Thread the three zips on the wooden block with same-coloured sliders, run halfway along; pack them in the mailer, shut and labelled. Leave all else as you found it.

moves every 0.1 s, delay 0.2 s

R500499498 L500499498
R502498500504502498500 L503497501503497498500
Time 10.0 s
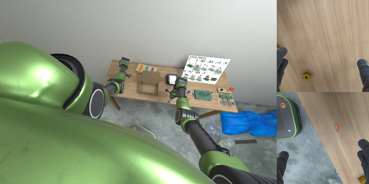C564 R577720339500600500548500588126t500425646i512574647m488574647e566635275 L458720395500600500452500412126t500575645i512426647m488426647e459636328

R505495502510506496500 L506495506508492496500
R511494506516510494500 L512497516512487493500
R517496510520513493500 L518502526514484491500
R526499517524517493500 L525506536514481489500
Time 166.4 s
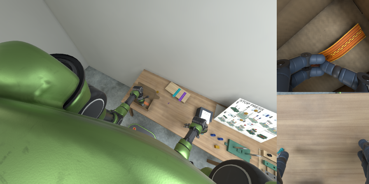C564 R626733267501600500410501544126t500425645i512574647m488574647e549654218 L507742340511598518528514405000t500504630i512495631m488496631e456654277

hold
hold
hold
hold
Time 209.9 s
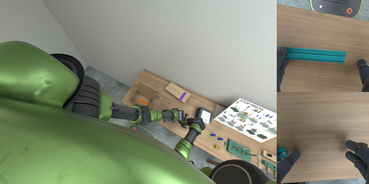C564 R597739280505600497589494456085t500448646i512550647m488551647e549654219 L560739299498600501411497545126t500575646i512426647m488426647e502641280

R498503500 L499505500
R498502500 L499505500
R497501500 L498505500
R497501501 L498505500
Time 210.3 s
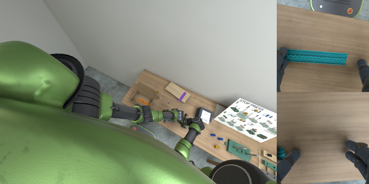C564 R597740281505600497589494455085t500448646i512550647m488551647e549654219 L560741299498600501411498545126t500575646i512426647m488426647e505639281

Rt500499499 Li500501500
hold
hold
R500500500500500500500t500498500
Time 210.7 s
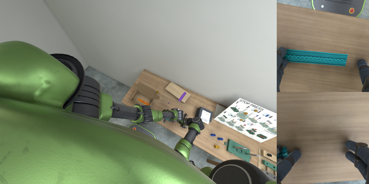C564 R597740281505600498589495455084t500449646i512550647m488551647e550654220 L561741299500600500411500545126t500575646i512425646m488425646e505639281

Li500502501m500502501
L496503499i500503501
hold
R498500500t500499500 Lm500503501
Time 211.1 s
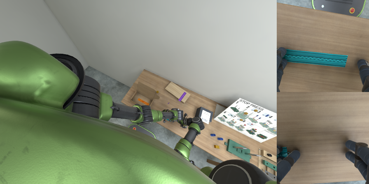C564 R597740281505600498589495455086t500448645i512550647m488551647e550654220 L561741299500600500411500545126t500575645i512425646m488425646e505639281

R496501502500501500500
R494501503 Lt500499500
R493501503 Li500503502m500503502
R493501503 Li500504502
R493501503 Lm500504502
